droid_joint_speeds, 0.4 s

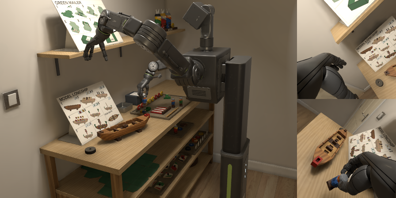R joints 80 56 -92 93 107 -49 -41, 534 -204 1011, -1 -1 -100, 38 92 -1, 16, tips 13 24 104, 20 52 105, 5 53 105, -8 35 48, -18 35 44. L joints -6 126 30 105 111 -66 33, 475 314 1354, 0 0 -100, -100 0 0, 81, tips 13 10 103, 18 -89 104, 3 -90 105, -11 -90 102, -24 -88 86. Torso joints 824. Base. Camera -376 1375 1574, 46 -83 -30, -88 -47 -4

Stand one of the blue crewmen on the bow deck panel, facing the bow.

[0.10, -0.47, -0.17, 0.56, -1.99, -0.35, 3.34, 0.99, 0.000, 0.002, -0.002, 0.000, -0.004, -0.001, 0.000, -0.003, 0.000, -0.002, 0.002, -0.001, 0.000, 0.000, 0.000, 0.00, 0.00, 0.00, 0.00, 0.00, 0.00, 0.00, 0.00, 0.000, 0.000, 0.000, 0.000, 0.000, 0.000, 0.000, 0.000, 0.000, 0.000, 0.000, 0.000, 0.000, 0.000, 0.000, 0.000, 0.000, 0.000, 0.000]
